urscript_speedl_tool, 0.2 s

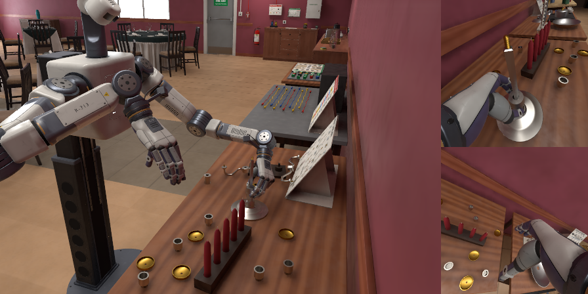R -136 395 756, 0 100 0, 78 0 -62, 96, tips 15 -12 123, 21 106 124, 4 106 125, -13 107 122, -28 104 102. L 131 683 1132, -46 87 -18, -36 0 93, 33, tips 15 -21 125, 24 -69 125, 7 -68 126, -10 -43 56, -22 -42 51. Base. Camera 769, 1 40 92, 100 -2 0

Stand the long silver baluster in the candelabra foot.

speedl(in_tool([0.000, 0.000, 0.000, 0.00, 0.00, 0.00]), a=5) # right
rq_move(0) # right
set_thumb([0.000, 0.000, 0.000]) # right
set_index([0.000, 0.000, 0.000]) # right
set_middle([0.000, 0.000, 0.000]) # right
set_ring([0.000, 0.000, 0.000]) # right
set_little([0.000, 0.000, 0.000]) # right
speedl(in_tool([0.000, 0.000, 0.000, 0.00, 0.00, 0.00]), a=5) # left
rq_move(143) # left
set_thumb([0.004, 0.034, 0.001]) # left
set_index([0.000, -0.036, 0.001]) # left
set_middle([-0.002, -0.041, 0.001]) # left
set_ring([0.001, 0.003, 0.006]) # left
set_little([0.000, 0.000, 0.000]) # left
set_base([0.000, 0.000, 0.00])
